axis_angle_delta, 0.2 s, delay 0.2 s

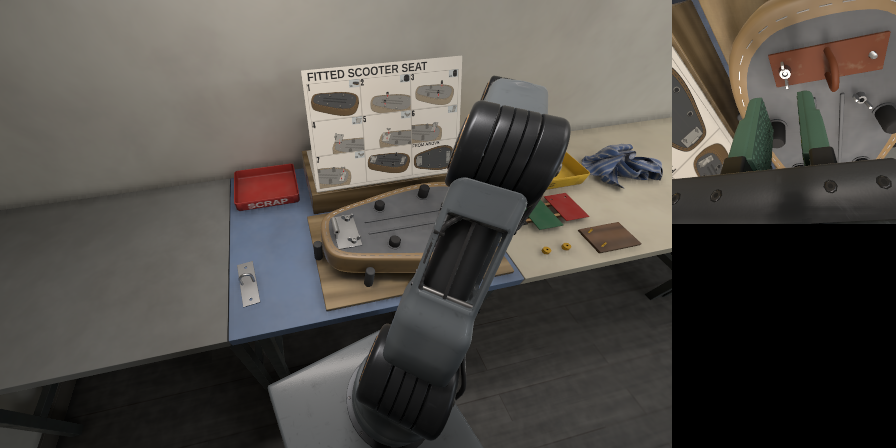R 373 -398 171, 0 1 -100, -97 24 1, 24. Base. Camera 9 133 647, 58 -28 -77, -43 -90 0

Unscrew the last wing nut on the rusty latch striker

position: -0.2 0.0 -3.1; rotation: -0.16 -0.33 -0.93 0.6
base: 0.0 0.0 0.0
